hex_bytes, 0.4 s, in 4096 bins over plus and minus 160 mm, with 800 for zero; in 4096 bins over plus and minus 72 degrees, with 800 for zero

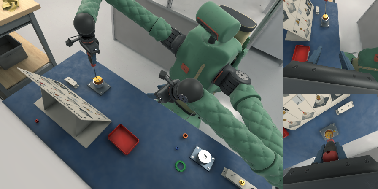R -204 670 662, 0 100 0, -64 0 77, 32. L 112 630 449, -45 75 49, 73 0 68, 58. Base. Camera 900, 7 82 56, 100 -8 0

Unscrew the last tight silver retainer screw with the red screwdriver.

7F08117F280A805CEBFFF8018067FE8008008007A2800800800
